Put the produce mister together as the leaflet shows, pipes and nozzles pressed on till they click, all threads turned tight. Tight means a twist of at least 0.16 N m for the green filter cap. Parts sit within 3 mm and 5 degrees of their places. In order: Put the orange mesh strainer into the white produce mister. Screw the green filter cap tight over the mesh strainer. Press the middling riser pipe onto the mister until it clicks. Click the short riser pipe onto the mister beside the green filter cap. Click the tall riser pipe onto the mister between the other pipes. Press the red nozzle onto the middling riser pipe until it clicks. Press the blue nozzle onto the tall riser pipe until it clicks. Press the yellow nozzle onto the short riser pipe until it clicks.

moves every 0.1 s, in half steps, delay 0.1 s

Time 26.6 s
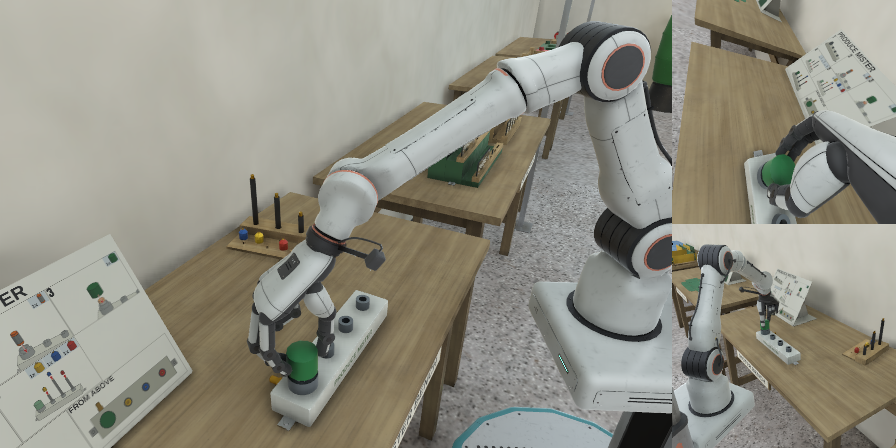C529 R487646403515599502405515471046t521533676i534600678m509599678r486561579l469559572e598531433

R502502508504546500500
R502502508504548500500
R504502507502552499500
R505502509502556499500t501524494m500489497
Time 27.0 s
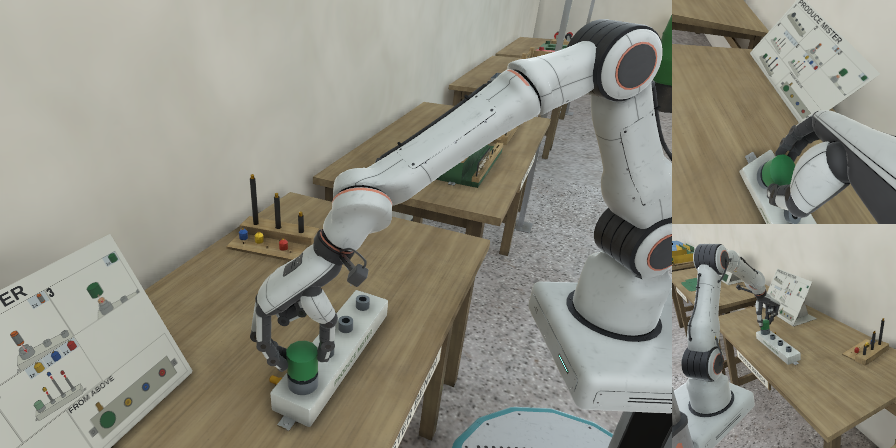C529 R487646403514599496401515507046t521533677i534600678m509599678r486561579l469559572e600530431

R503502510504558500500
R505502509503566498500
R505502509503582498500
R507502508503594498500
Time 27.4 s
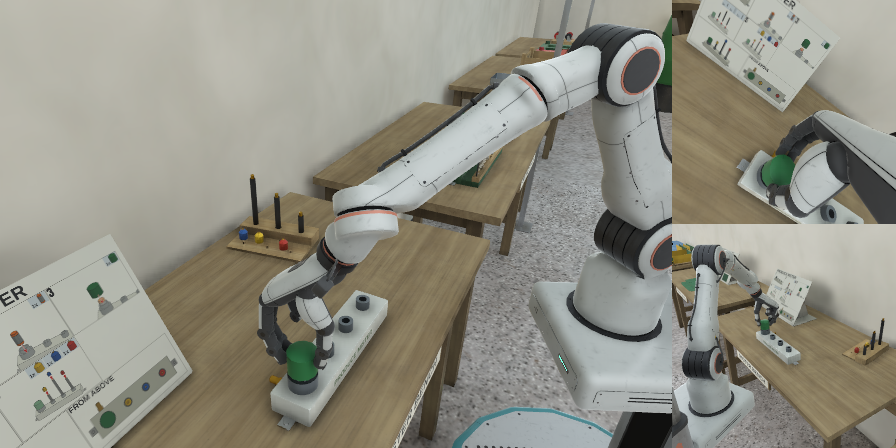C529 R487646403511599490415515551046t523532677i534600678m509599678r486561579l469559572e599531427

R507502508502602496500
R507502508502604496500
R507502505502606496500
R509502504501608497500t499525494
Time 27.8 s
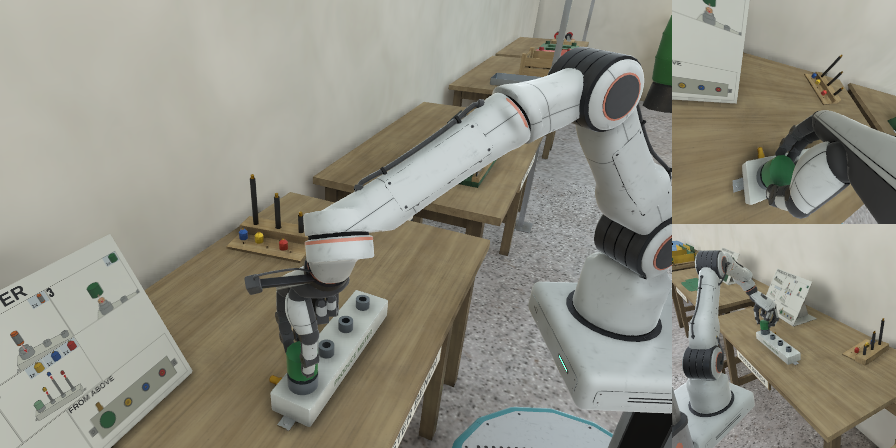C529 R487646403501599485475515596046t522531677i534599678m509598678r486561579l469559572e591538420

R508502502501606497500
R508502502500606496500
R507502500498606497500
R507502500498608497500
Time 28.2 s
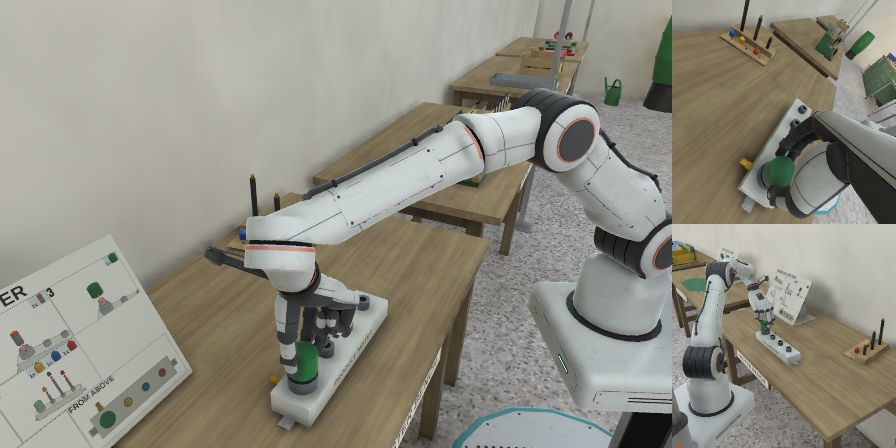C529 R487646403490599489551515585046t520531676i534598678m509598678r486561579l469559572e577552416

R506502499498608497500
R505502497496606498500
R503500498497602499500
R503500498497596499500t503525494
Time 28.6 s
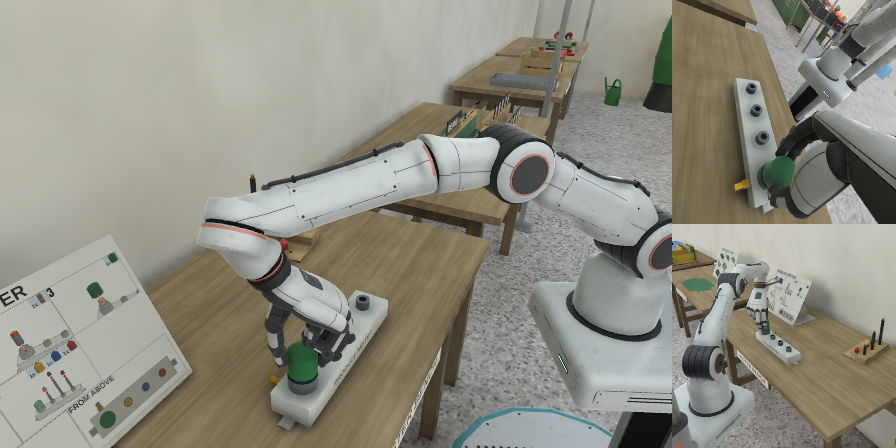C529 R488646403485599499596515522046t519531676i534598678m509599678r486561579l469559572e566565418

R502500499497582499500
R502500499497566499500
R502500499496538500500
R501500502
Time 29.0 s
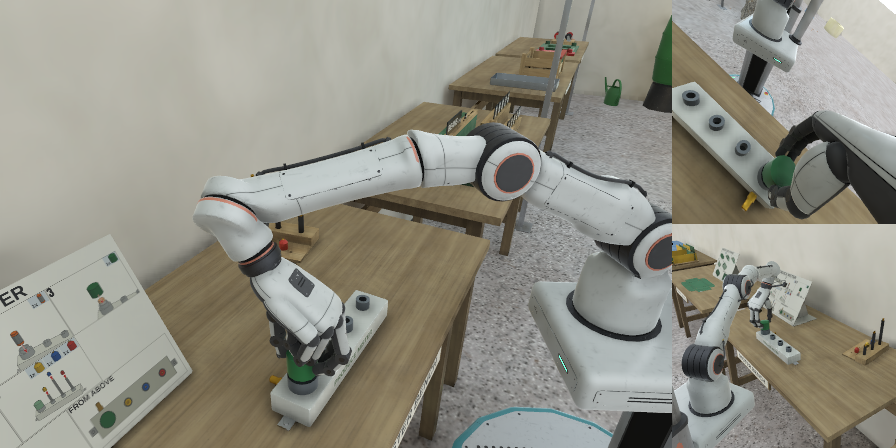C529 R488646403487599508593515468046t519532676i534598678m509599678r486561579l469559572e564567424

hold
R501500502498500501500t504525495
hold
hold
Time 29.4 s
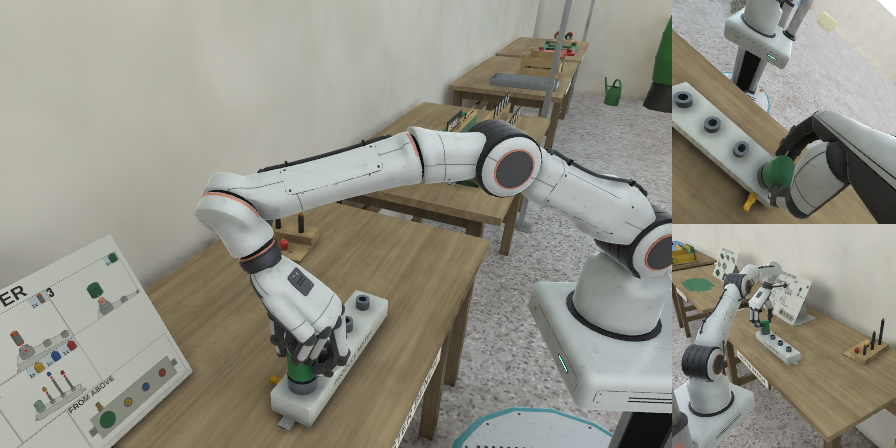C529 R488646403487599507593515465046t520532676i534599678m509599678r486561579l469559572e564566425

R503498501t503519497i499490498m500492498
R503494501t501506499i500497499m500497499
Rt500499500i500501500m500501500
R502496503500496500500m500501500
R505496504500472504500t500498500i499501500m500501500
R506498503501444509500t500498500i500502500m500502500
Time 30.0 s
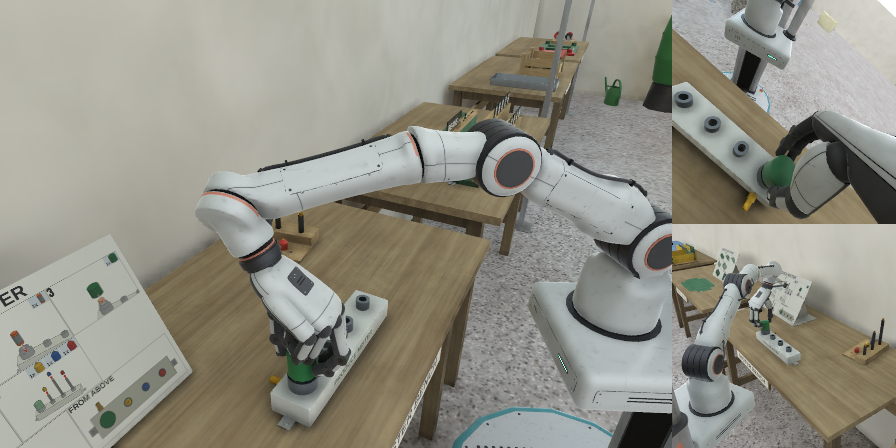C529 R488646403487599506593515466049t520530677i534601678m509601678r486561579l469559572e564566425

R507500505500416512500t500495500i500506500m500506500r500499502l500499502
R505500509500398512500t500489500i500511500m500512500l500500504
R503500510499390510500t501491500m500509500r500497508l500499505
R502498511496388509500t501496500r500498505l501497508
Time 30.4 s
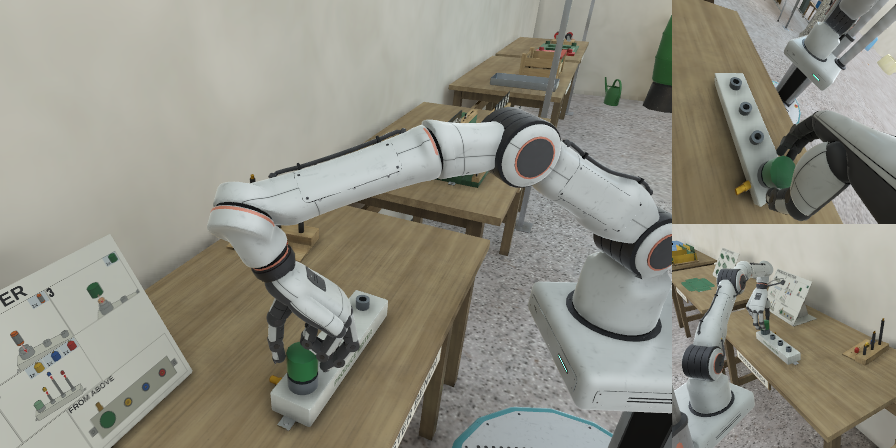C529 R488646403478598495595522522062t520524677i534607678m509608678r486560581l468559574e570559421

R500500512495388507500r500496506
R498498508494390506500r500498505l501499503
R495498507497390502500l501500503
R494496506498390501500r500500503
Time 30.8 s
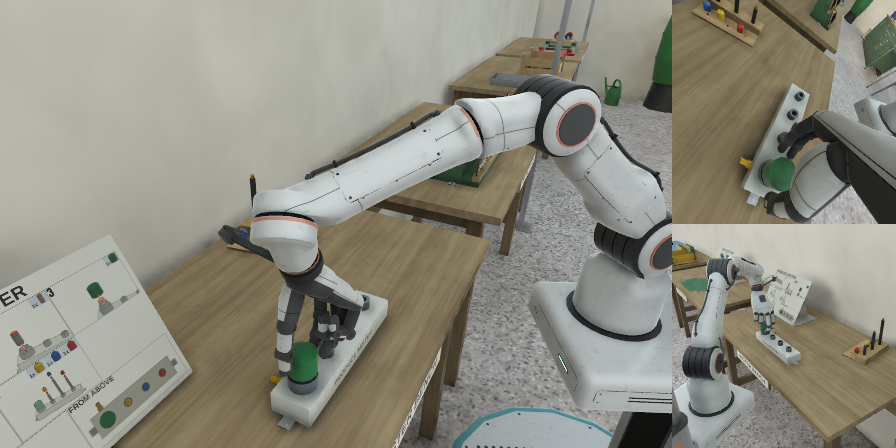C529 R488647404484596476555528579071t521520677i534612678m509613678r486556588l469556582e580547421

R494498501501388502500r500501502
R493496500501388502500r500501502
R492496498499390503500
R494496497499392503500
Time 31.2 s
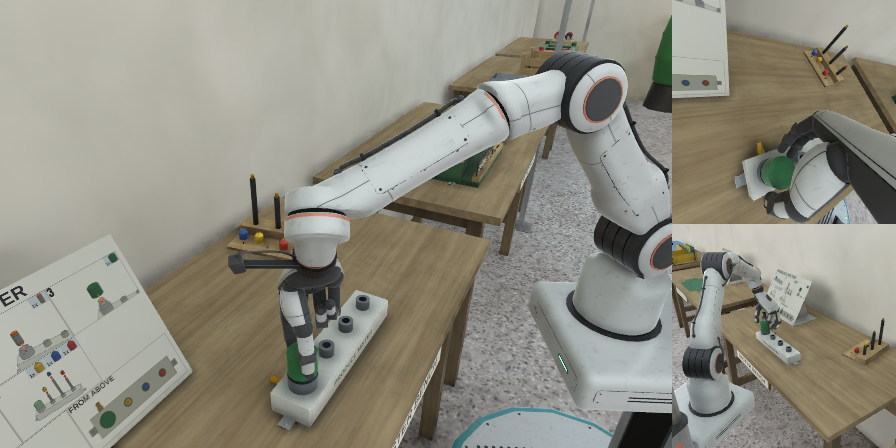C529 R487647404511595472469530590071t521520677i534612678m509613678r486557593l470556584e588539423

R496498498499400503500
R497496495498410504500
R498496497498418504500
R498496497498424504500
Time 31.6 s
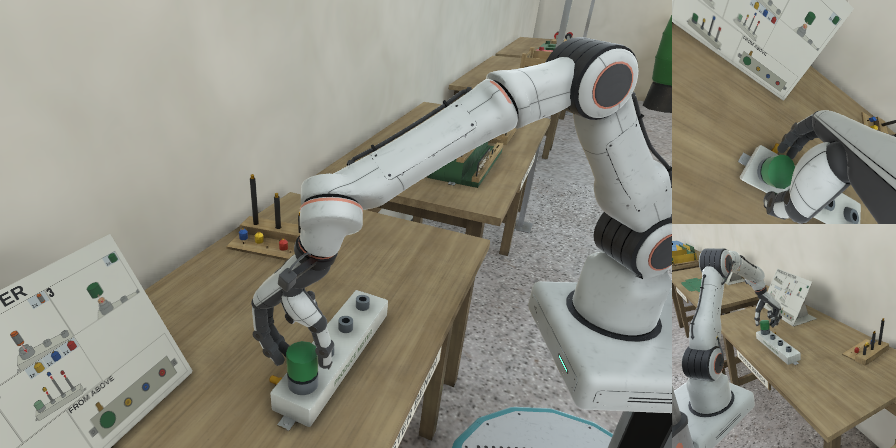C529 R487647404527595485419531550071t521520677i534612678m509613678r486557593l470556584e592536427

R500498496497430502500
R500498496497430502500
R502496496498430501500
R502498496498432501500
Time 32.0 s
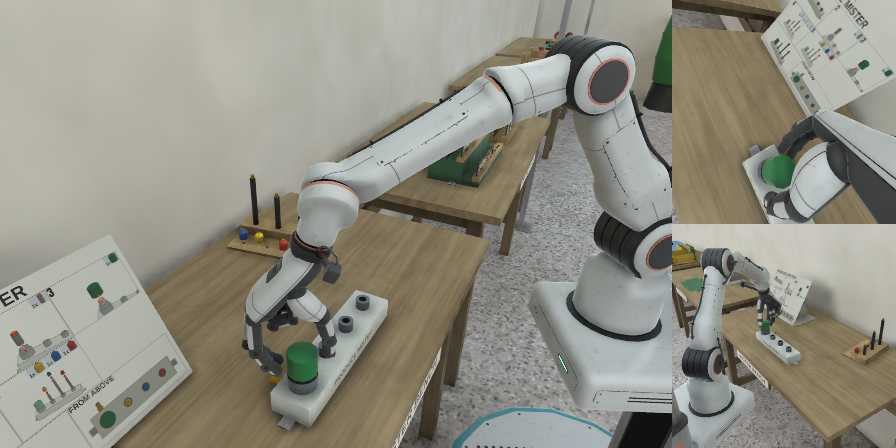C529 R487647403530595503405530492071t521520677i534612678m509613678r486557593l470556584e592536430

R502498496497432502500
R504498495496432500500
R505496497497430499500
R505498497497428499500t500503500i500497500m500496500
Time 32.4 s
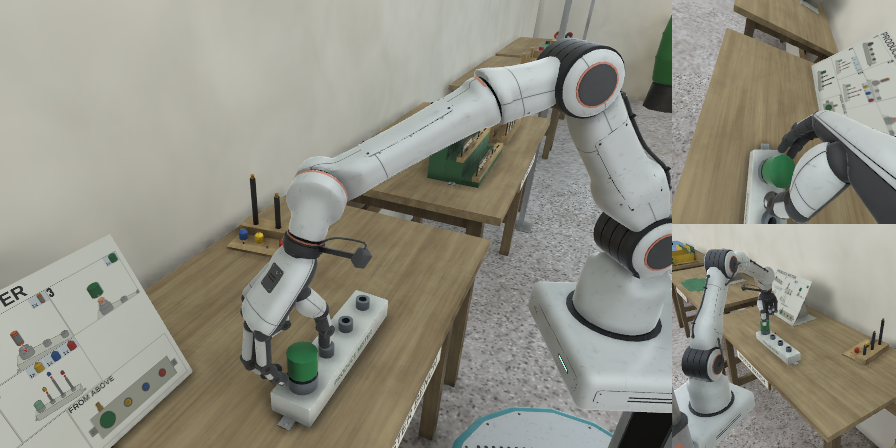C529 R487647403524595518422530445071t521520677i534612678m509613678r486557593l470556584e589537431

R506498499497426499500t500505500i500495500m500494500
R508498498497422499500t500505500i500495500m500494500
R508498498497422499500t500505500i500495500m500494500
R509498499499426498500t500504500i500495500m500494500
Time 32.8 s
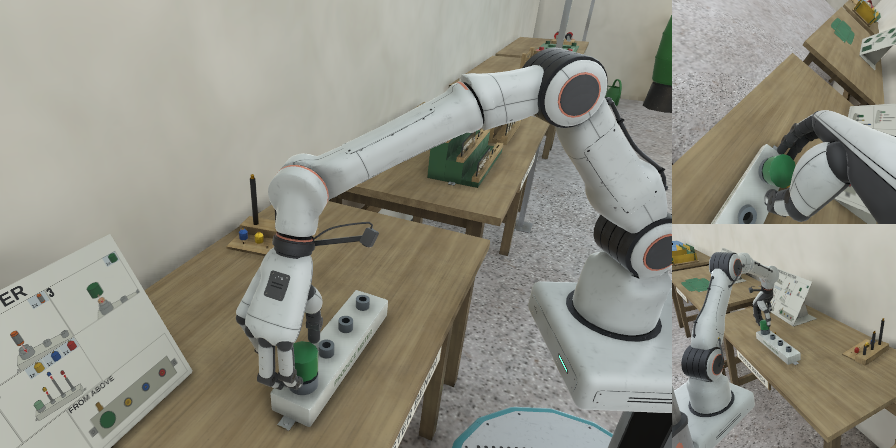C529 R487647403510595528464530412062t521524677i534608678m509607678r486557593l470556584e584541431

R507498500499442498500t500504500i500495500m500494500
R503500501498470497500t500504500i500495500m500499499
Rt500504500i500495500
R502500503t500499500i500499500
